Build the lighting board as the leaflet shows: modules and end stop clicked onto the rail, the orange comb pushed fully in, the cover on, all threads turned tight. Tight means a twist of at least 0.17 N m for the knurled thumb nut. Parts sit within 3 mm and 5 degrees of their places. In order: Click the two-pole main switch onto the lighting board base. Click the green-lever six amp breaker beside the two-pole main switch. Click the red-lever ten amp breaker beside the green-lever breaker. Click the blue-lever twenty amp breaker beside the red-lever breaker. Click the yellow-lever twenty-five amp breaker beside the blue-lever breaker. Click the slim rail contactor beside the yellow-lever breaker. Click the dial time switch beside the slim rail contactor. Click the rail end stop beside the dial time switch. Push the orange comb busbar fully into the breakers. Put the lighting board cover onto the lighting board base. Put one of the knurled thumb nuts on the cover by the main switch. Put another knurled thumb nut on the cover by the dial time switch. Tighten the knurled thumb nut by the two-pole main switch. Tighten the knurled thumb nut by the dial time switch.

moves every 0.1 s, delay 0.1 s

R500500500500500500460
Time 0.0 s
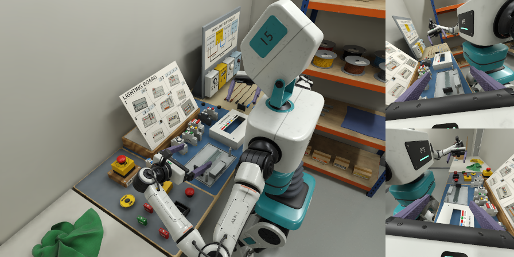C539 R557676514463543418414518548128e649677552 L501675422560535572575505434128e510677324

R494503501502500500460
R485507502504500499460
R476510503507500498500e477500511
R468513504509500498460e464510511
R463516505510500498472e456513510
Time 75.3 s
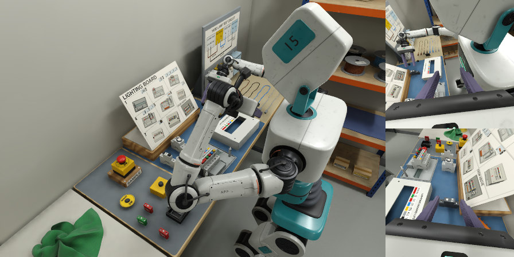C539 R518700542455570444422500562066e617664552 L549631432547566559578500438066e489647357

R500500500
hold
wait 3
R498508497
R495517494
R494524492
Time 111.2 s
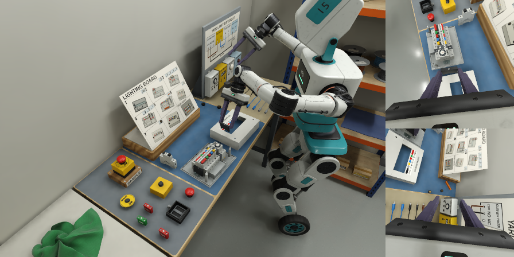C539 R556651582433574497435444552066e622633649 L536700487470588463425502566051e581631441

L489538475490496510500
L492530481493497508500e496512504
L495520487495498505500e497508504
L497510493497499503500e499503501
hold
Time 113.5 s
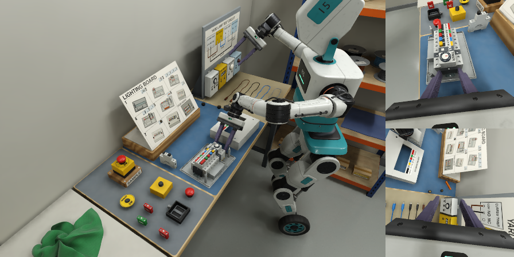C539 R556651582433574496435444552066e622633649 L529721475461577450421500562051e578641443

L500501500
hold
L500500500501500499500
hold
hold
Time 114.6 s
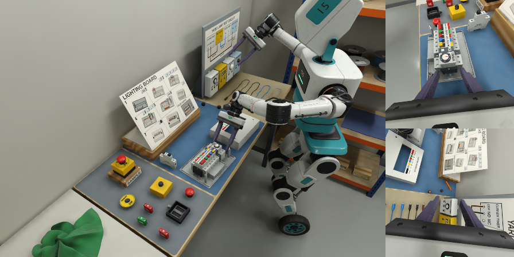C539 R555651582433574497435444551066e622633649 L530718476462579452422500562068e579640442

L505461506e504479501
L503458503e506477499
L501461501e506480498
L501470500
L500478500
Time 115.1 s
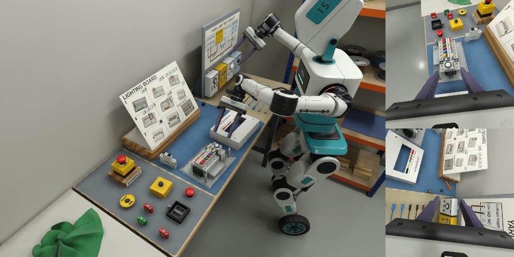C539 R556651582433574497435444551066e622633649 L532697478462579452422500562068e581629441

L500489500
hold
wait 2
B500500504
B500500512
B500500521
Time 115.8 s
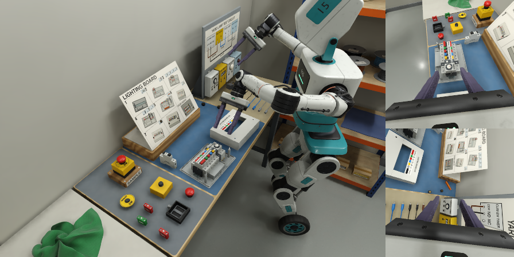C539 R555651581433574496435444551066e620632648 L532693477462579452421500561068e583627439

L500500499 B500500530
R500500499 L500500499 B500500538
L500500499 B500500545
L500500499 B500500552
R500500499 B500500559
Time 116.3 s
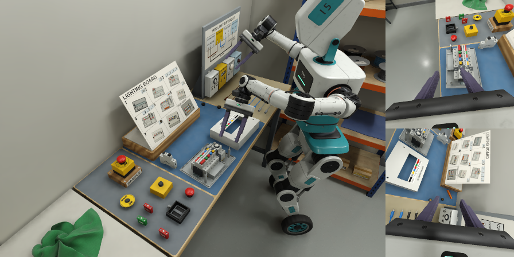C539 R549651567434574488429444543066e607632642 L539693461468579447414500552068e594627430

B500500565
L500500499 B500500570
B500500574
R500500499500499500500 B500500577
L501500500 B500500579
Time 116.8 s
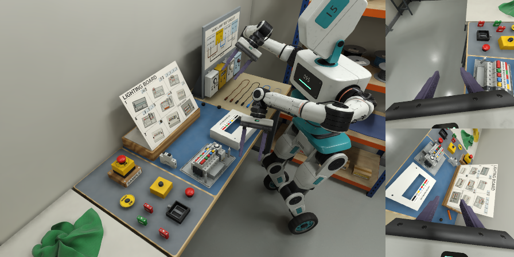C539 R543651531440574470420444521066e574632616 L563693426484579441403500526068e627627411

B500500580
B500500581
B500500581
B500500580
B500500578
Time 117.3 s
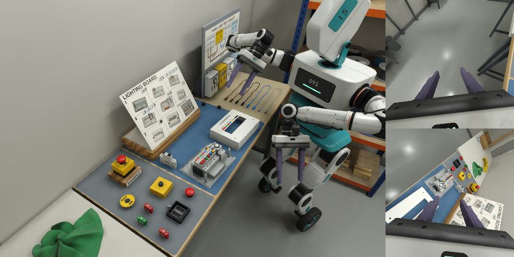C539 R547651492452574453417444495066e551632583 L598693398503579439400500495068e665627403

B500500574
B500500570
B500500565
B500500560
R499500501 L499500500 B500500554
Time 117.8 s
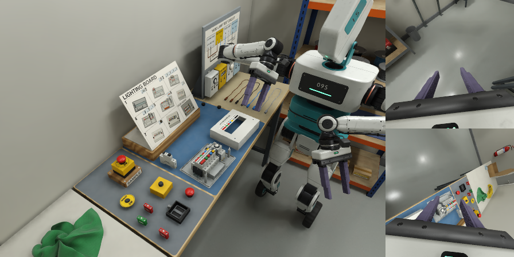C539 R560651463465574443421444475066e542632556 L632693384518579441404500471068e692627405

B500500546
B500500538
B500500531
L499500501 B500500523
B500500514
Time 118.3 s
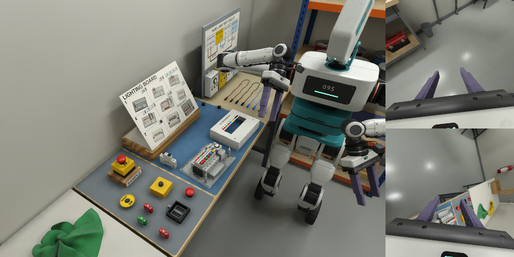C539 R572651445475574438426444462066e539633534 L656693380527579445411500455068e711627410

R499500501500501500500
L499500500 B505500501
B514500499
B525500499
B534500499
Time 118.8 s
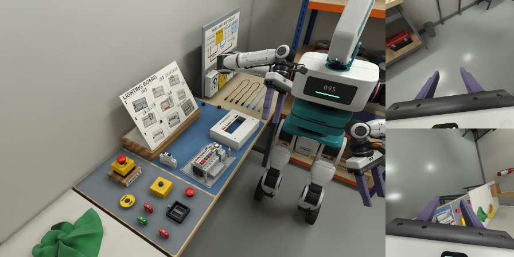C539 R573651441476574437427444461066e537632528 L658693378529579446412499453068e712627409

B543500500
B550500500
B556500499
B561500499
B565500499
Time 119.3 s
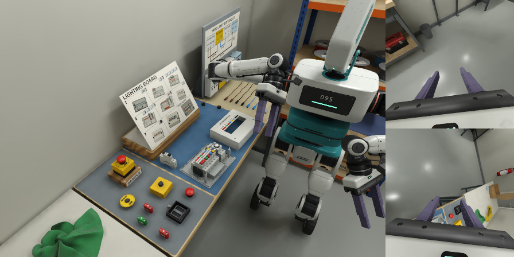C539 R558651417476574437427444461066e521632502 L644693354529579446412500453068e696627382

B567500499
B568500499
B567500499
B564500499
B559500499
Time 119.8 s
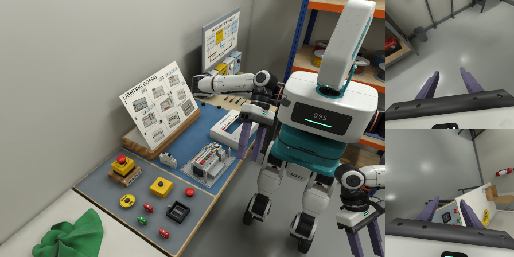C539 R539651386476574438427444462066e502632471 L624693322528579446412500453068e677627350

B554500499
B548500499
B540500499
B531500499
B522500499
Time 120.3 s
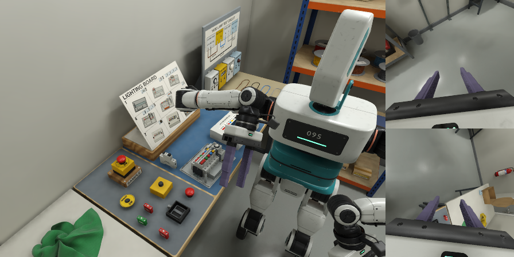C539 R525652364476574438426444462066e491632453 L611694300528579446411500454068e665627331

B512500500
B504500499
B500500494
B499500487
B500500480
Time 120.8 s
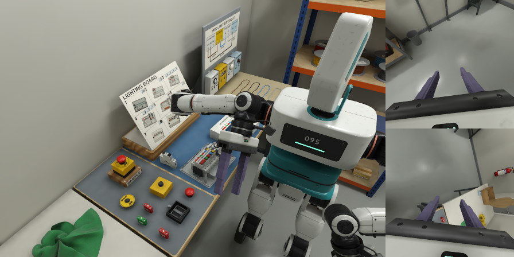C539 R521651361475574438426444463066e488632450 L606693296528579445411500455068e660627325

R499500501 L499500500 B500500473
B500500466
B500500459
B501500453
R499500500 L499500500 B501500447
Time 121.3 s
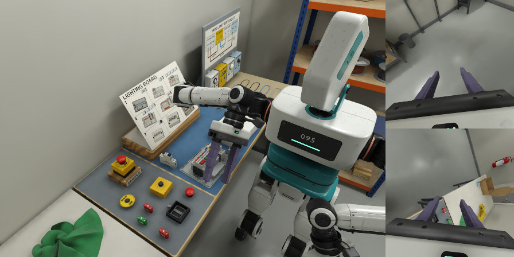C539 R512651374467574442422444472066e491632469 L587693299520579442406500466068e643627321

B500500442
B500500437
B500500432
L499500500500501500500 B500500428
B500500425
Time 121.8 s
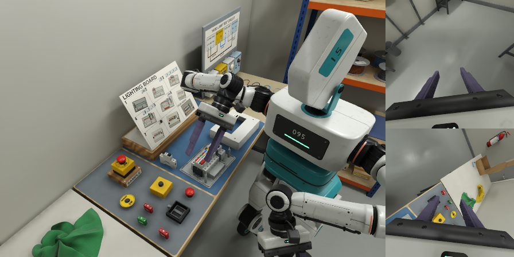C539 R500651398456574450418444489066e498633493 L558693309508579439401500487068e619627319

R500500501 B500500422
B500500420
B500500418
B500500417
B500500417
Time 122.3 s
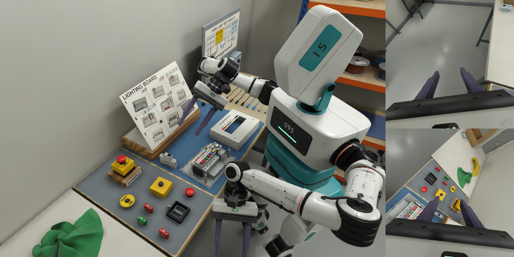C539 R492651440442574467419444517066e525633534 L517693337487579440402500521068e575627327

B500500417
B500500418
B500500419
B500500422
B500500424
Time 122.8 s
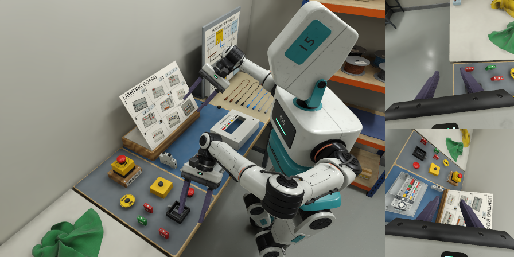C539 R498651480434574487428444541066e557633558 L490693374469579447413500550068e542627347

B500500427
B500500431
B500500436
B500500441
R500500499 L500500499 B500500446
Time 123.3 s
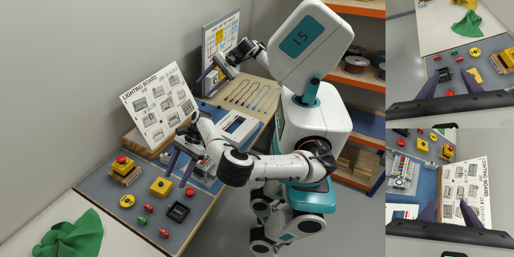C539 R513651511433574504441444559066e589633571 L477693410456579457430500571068e521627370

B500500452
B500500458
B500500464
B500500470
L500500499 B500500478
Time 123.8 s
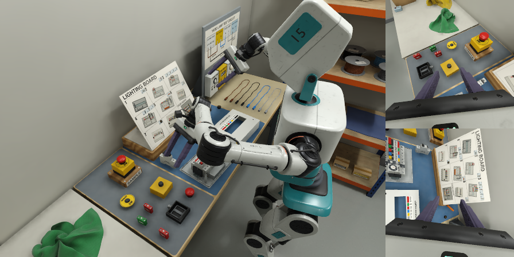C539 R525651528435574515452444567066e609633574 L473693434450579464442500582068e511627386

R499500499 B500500485
L500500498500499500500 B500500492
hold
hold
hold
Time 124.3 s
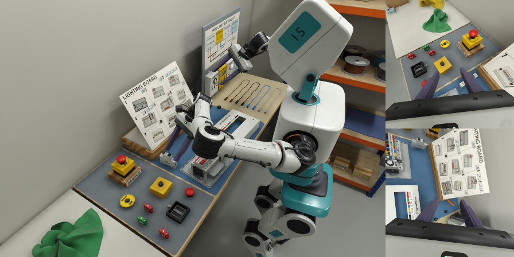C539 R529651531435574518455444569066e613633574 L473693440449579466445500583068e509627389

hold
hold
R493500510501497498464
R485501520502494496500
R478502531503491494500
R474502537504488493500
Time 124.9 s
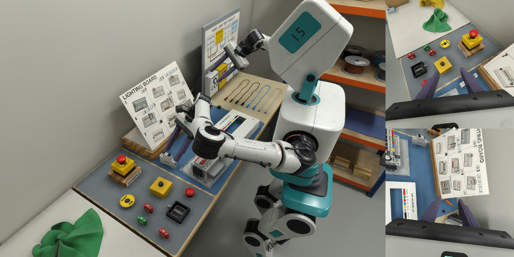C539 R524652537438577515448445565043e613634574 L473693440449579466445500583068e509627389

R471501541505487493500
R470502542505487493500
R470506542505487492500
R471513540506486491500
R475523536506485491500
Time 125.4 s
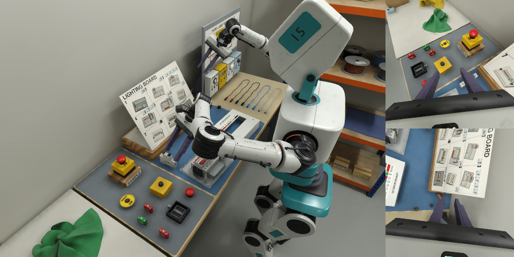C539 R507655561449586507424451542030e604635571 L473693440449579466445500583068e509627389

R479533531506485492500
R484543524506486492500
R488549518506486492500
R490552515506486492500
R491552514505487492500
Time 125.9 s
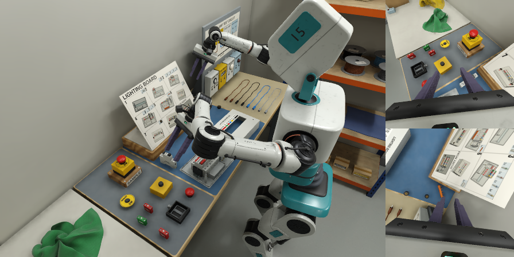C539 R499678574462592503409462514030e595641568 L473693440449579466445500583068e509627389

R492552514505487492500
R492551513505487493500
R492548513505488493500
R493544512505489493500
R495535509504491495500
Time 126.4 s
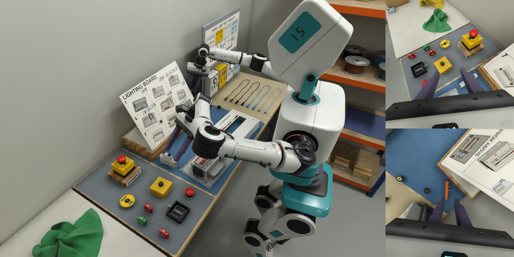C539 R494705581475597504404476489030e583649560 L473693440449579466445500583068e509627389

R496524507503494497500
R498511504502497498500
R499503501
hold
hold
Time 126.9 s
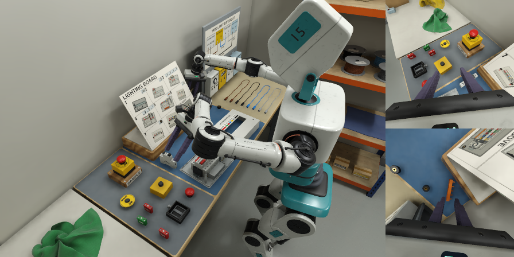C539 R493712583478598505404480483030e579651556 L473693440449579466445500583068e509627389

hold
hold
hold
R499509501500501500500
R498518501500502500500
R497526500
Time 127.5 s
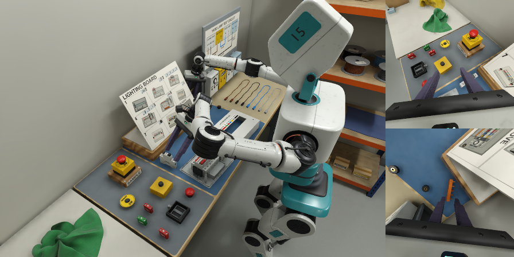C539 R493714583478597506403480484030e579652556 L473693440449579466445500583068e509627389

R497527500
R498523500
R498516501
R499509500
R499503500
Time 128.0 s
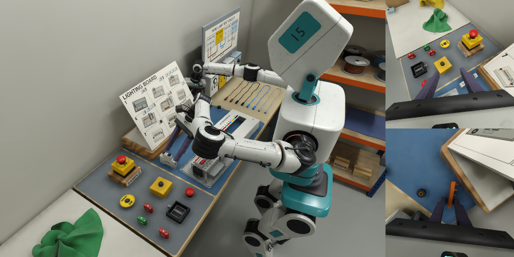C539 R492726583479598506403480485030e577658552 L473693440449579466445500583068e509627389

hold
R500499500500500500470
hold
hold
hold
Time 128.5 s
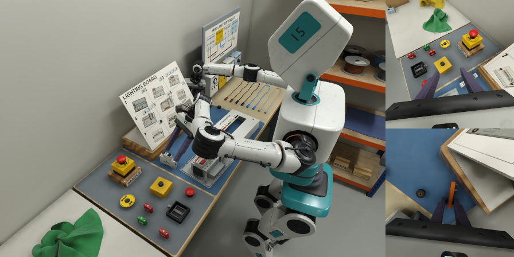C539 R492726584478597506403480485012e576658552 L473693440449579466445500583068e509627389

hold
hold
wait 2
R504490501
R510478502
R519468501499502501500
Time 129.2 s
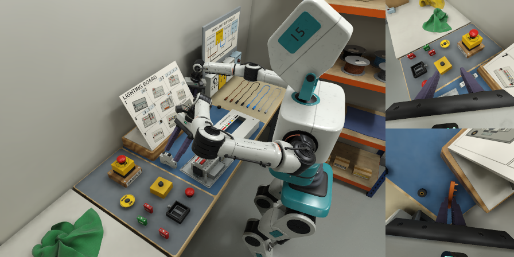C539 R494721584478597506403480485011e580656556 L473693440449579466445500583068e509627389

R529465499499505500500
R538467497499508500500
R544471493499510500500
R544475486499511499500
R541478477499512499500
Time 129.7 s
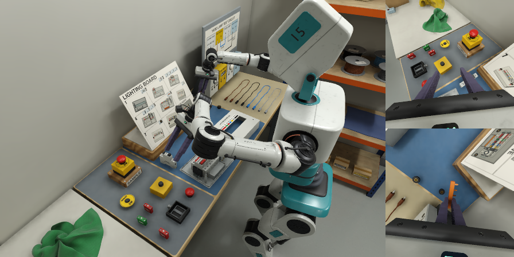C539 R512706582478597509402478498011e598652570 L473693440449579466445500583068e509627389

R532485465499512499500
R523491456499512499500
R515496450500511499500
R510499447500511499500
R509500447499511499500e485495494
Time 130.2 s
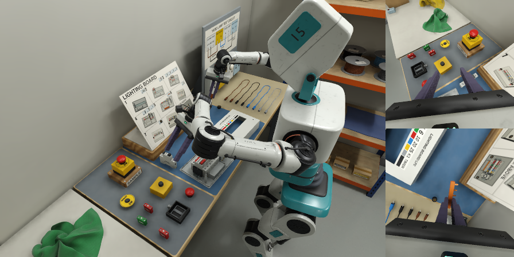C539 R526700557481597514405479521011e607649574 L473693440449579466445500583068e509627389

R508500447499511500500
R505503447499511500500
R501506447499511500500
R494512450499511499500
R487518454499512500500
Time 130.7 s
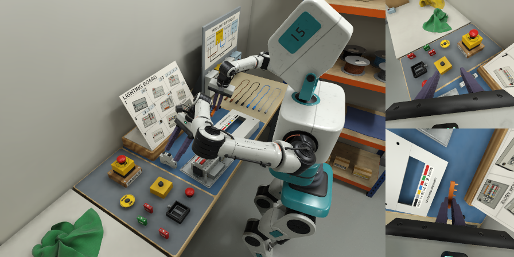C539 R528702532484597517410479539011e597648570 L473693440449579466445500583068e509627389

R479524460500512500500
R474528465500511500500
R472528470500510501500
R473526475499508501500
R479520481499506501500
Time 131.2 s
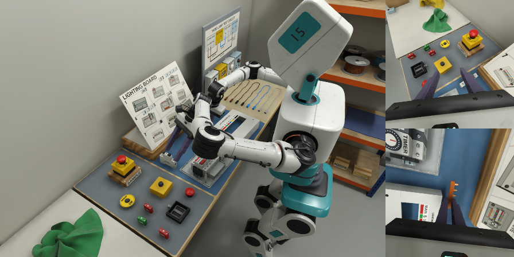C539 R514717510490598519421480558011e575655551 L473693440449579466445500583068e509627389

R485514487500505501500
R492507494
hold
hold
hold
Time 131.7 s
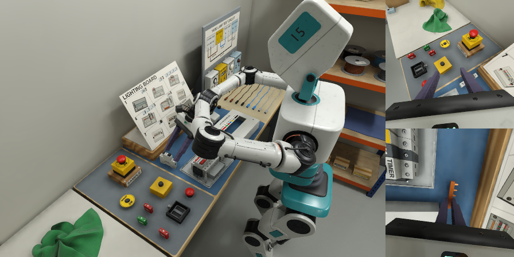C539 R510721507490597520424479561011e571657546 L473693440449579466445500583068e509627389

R495503504
R490506508
R491508507
R495508503
R499508501500500501500
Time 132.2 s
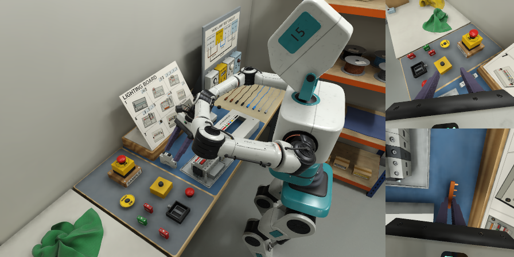C539 R507724510490597520423480561011e571658545 L473693440449579466445500583068e509627389

R500508500
hold
hold
hold
R500502500500500500520
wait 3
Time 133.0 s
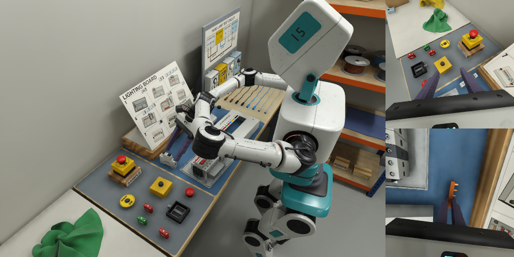C539 R507726510489597520424479561011e571659545 L473693440449579466445500583068e509627389

hold
hold
R500499500
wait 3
R501487499 L503502507500504498540
R502474500500500501500 L507504515500508495500
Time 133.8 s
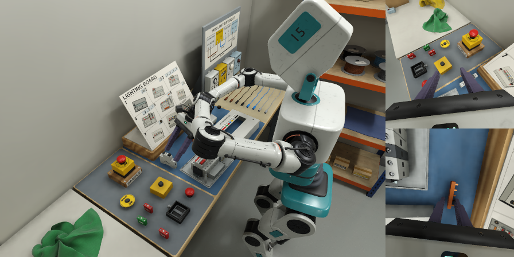C539 R507726509489597520424479561031e571658546 L473693440449579466445500584068e509627389

R505467509500499506500 L510506522500511493500
R508466520501498511500 L512508527500514492500
R510469529502497515500 L514509531499516491500
R511473534502497517500 L515509532499516491500
R512476536502496518500 L515510532500516491500
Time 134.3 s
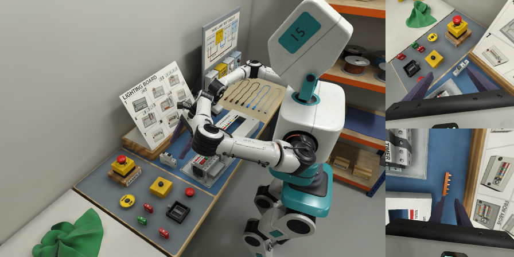C539 R511708519470593521427463558031e585652561 L479697454454586478468508594108e509629396

R512477536502496518500 L515509531500516490500
R511477534502497517500 L515509530500516490500
R510479531502497515500 L515509531501516491500
R509484524501498512500 L515509530500516491500
R506488516501499508500 L515508531500517490500
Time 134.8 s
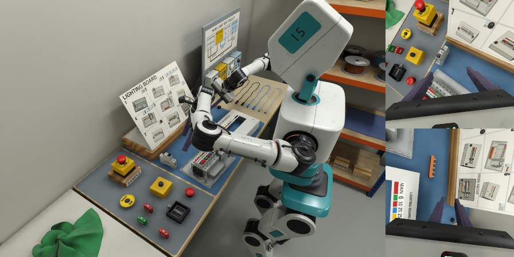C539 R517696537441578521439440552031e612652576 L488702471465593490500511599108e509633404

R503494508501499504500 L515509531500516490500e502506518
L514509530500516491500e503506520
L515509530500516491500e503509519
R500500500 L516509530500516490500e504511520
L516508529500516491500
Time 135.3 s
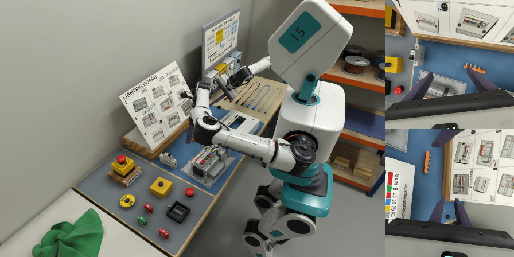C539 R518694540436574521442436551031e616652577 L496707488481598497532509594108e510637416

L515508529500516491500
L514507528500515491500
L514507526500514492500
L511505520501511494500
L508504513501508496500
